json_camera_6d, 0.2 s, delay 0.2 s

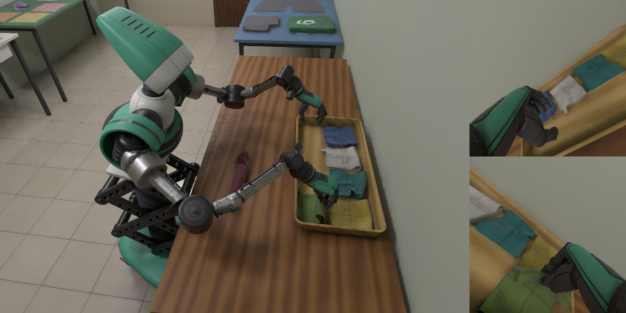R 310 145 1080, 17 75 63, 97 -4 -22, 0, tips 14 35 126, 21 48 125, 4 51 126, -13 47 121, -28 49 110. L 307 -141 1271, 10 76 65, -99 -1 17, 39, tips 15 -20 124, 21 -74 125, 4 -74 125, -12 -75 122, -28 -77 109. Base. Camera 1680, -3 -75 -66
{"right": {"position": [0.310, 0.145, 1.080], "rotation": [0.143, -0.657, 0.741, 0.975, -0.036, -0.220], "gripper": 0.000, "thumb": [0.014, 0.035, 0.126], "index": [0.021, 0.048, 0.125], "middle": [0.004, 0.051, 0.126], "ring": [-0.013, 0.047, 0.121], "little": [-0.028, 0.049, 0.110]}, "left": {"position": [0.307, -0.141, 1.271], "rotation": [-0.135, 0.655, -0.743, -0.986, -0.014, 0.167], "gripper": 0.039, "thumb": [0.015, -0.020, 0.124], "index": [0.021, -0.074, 0.125], "middle": [0.004, -0.074, 0.125], "ring": [-0.012, -0.075, 0.122], "little": [-0.028, -0.077, 0.109]}, "base": [0.000, 0.000, 0.000]}

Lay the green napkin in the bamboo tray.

{"right": {"position": [0.326, 0.149, 1.080], "rotation": [0.144, -0.656, 0.741, 0.974, -0.037, -0.223], "gripper": 0.000, "thumb": [0.016, 0.050, 0.122], "index": [0.020, 0.042, 0.123], "middle": [0.004, 0.045, 0.123], "ring": [-0.013, 0.048, 0.121], "little": [-0.028, 0.049, 0.110]}, "left": {"position": [0.307, -0.141, 1.271], "rotation": [-0.136, 0.655, -0.743, -0.986, -0.014, 0.167], "gripper": 0.039, "thumb": [0.015, -0.020, 0.124], "index": [0.021, -0.074, 0.125], "middle": [0.004, -0.074, 0.125], "ring": [-0.012, -0.074, 0.122], "little": [-0.028, -0.076, 0.109]}, "base": [0.000, 0.000, 0.000]}
